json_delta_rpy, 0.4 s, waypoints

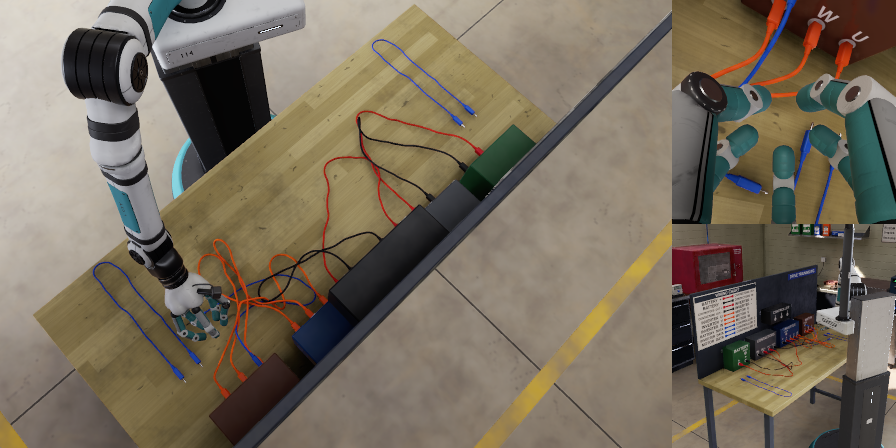R 666 -211 115, 66 16 -73, 0 -98 -21, 40, tips 0 -28 146, 27 -9 147, 17 23 147, -17 23 146, -27 -9 147. Base. Camera 894 -44 1351, -27 15 -95, 37 93 4

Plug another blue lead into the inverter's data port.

{"arm": {"position": {"x": 27.7, "y": -58.8, "z": -40.7}, "rotation": {"roll": -0.2, "pitch": 0.6, "yaw": -0.8}, "thumb": {"thumb_x": 0.0, "thumb_y": 0.3, "thumb_z": 0.2}, "index": {"index_x": 0.0, "index_y": -0.4, "index_z": 0.3}, "middle": {"middle_x": -0.3, "middle_y": -0.5, "middle_z": 0.0}, "ring": {"ring_x": -0.3, "ring_y": 0.2, "ring_z": 0.1}, "little": {"little_x": -0.3, "little_y": -0.1, "little_z": 0.1}}}
